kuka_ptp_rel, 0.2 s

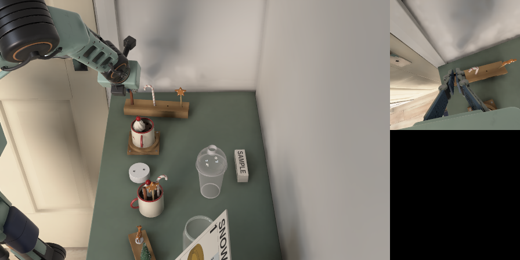R joints 9 46 54 122 -21 6 -42, 358 410 949, -1 63 -78, 100 1 0, 7. Torso joints 400. Camera 632 -671 1842, -6 72 -69, 100 9 1

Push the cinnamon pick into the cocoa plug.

PTP_REL {A1 1.37, A2 -1.21, A3 1.98, A4 -0.08, A5 0.59, A6 1.71, A7 0.32}
GRIP(0.0)
